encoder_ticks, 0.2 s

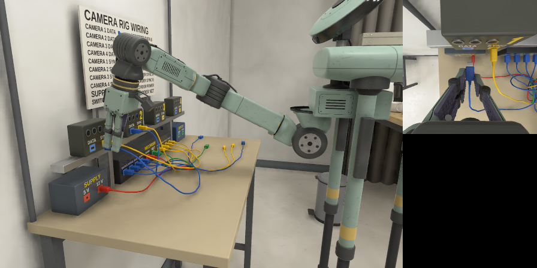R joints -1 115 -79 66 94 -104 70, 746 351 184, 27 -1 -96, -2 -100 0, 17. Torso joints 580. Base. Camera 336 999 381, 25 -94 -23, -97 -26 0
2036,3352,1145,2804,3115,864,2844,17,580,0,0,2048

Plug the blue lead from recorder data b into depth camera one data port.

2031,3345,1141,2789,3103,874,2822,0,580,0,0,2048
